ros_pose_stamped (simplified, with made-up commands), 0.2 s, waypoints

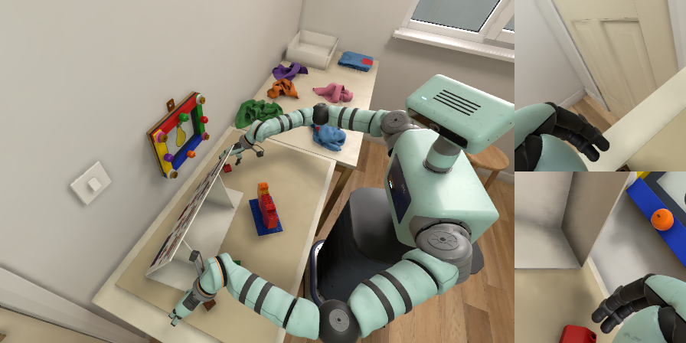R 705 -189 52, 13 4 -99, 94 31 13, 41, tips 13 12 104, 17 66 105, 3 66 105. L 727 380 62, 31 -14 -94, -41 -91 0, 41, tips 13 -12 104, 18 -66 105, 3 -66 105. Base. Camera 539 528 868, 4 -65 -76, -99 -14 6
right_pose: {position: {x: 0.7046, y: -0.1886, z: 0.0522}, orientation: {x: 0.585, y: 0.809, z: 0.052, w: 0.041}}
right_gripper: {position: 0.0412}
right_thumb: {thumb_x: 0.0126, thumb_y: 0.0123, thumb_z: 0.1043}
right_index: {index_x: 0.0172, index_y: 0.0664, index_z: 0.1051}
right_middle: {middle_x: 0.0033, middle_y: 0.0658, middle_z: 0.1051}
left_pose: {position: {x: 0.7265, y: 0.3802, z: 0.0624}, orientation: {x: 0.963, y: -0.207, z: 0.170, w: 0.038}}
left_gripper: {position: 0.0413}
left_thumb: {thumb_x: 0.0127, thumb_y: -0.0122, thumb_z: 0.1043}
left_index: {index_x: 0.0179, index_y: -0.0659, index_z: 0.1051}
left_middle: {middle_x: 0.0030, middle_y: -0.0663, middle_z: 0.1050}
base: {forward: 0.0000, left: 0.0000, turn_left: 0.000}

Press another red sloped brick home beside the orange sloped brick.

right_pose: {position: {x: 0.7132, y: -0.1882, z: 0.0553}, orientation: {x: 0.531, y: 0.846, z: 0.030, w: 0.023}}
right_gripper: {position: 0.0408}
right_thumb: {thumb_x: 0.0118, thumb_y: 0.0119, thumb_z: 0.1043}
right_index: {index_x: 0.0172, index_y: 0.0667, index_z: 0.1051}
right_middle: {middle_x: 0.0033, middle_y: 0.0655, middle_z: 0.1047}
left_pose: {position: {x: 0.7262, y: 0.3807, z: 0.0617}, orientation: {x: 0.963, y: -0.207, z: 0.170, w: 0.039}}
left_gripper: {position: 0.0414}
left_thumb: {thumb_x: 0.0125, thumb_y: -0.0120, thumb_z: 0.1043}
left_index: {index_x: 0.0178, index_y: -0.0660, index_z: 0.1050}
left_middle: {middle_x: 0.0030, middle_y: -0.0664, middle_z: 0.1050}
base: {forward: 0.0001, left: 0.0000, turn_left: 0.000}
